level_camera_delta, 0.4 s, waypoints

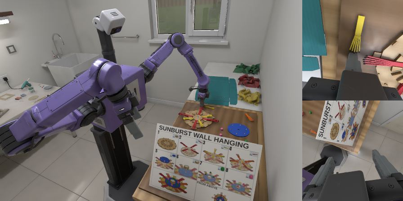R -84 386 479, 31 95 3, 11 0 -99, 94. L 318 762 1126, 0 100 0, -45 0 -89, 0. Base. Camera 791, -5 52 85, 100 9 0

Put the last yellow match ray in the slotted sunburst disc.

R500500499500500500500 L520475490500500500530 B500500500
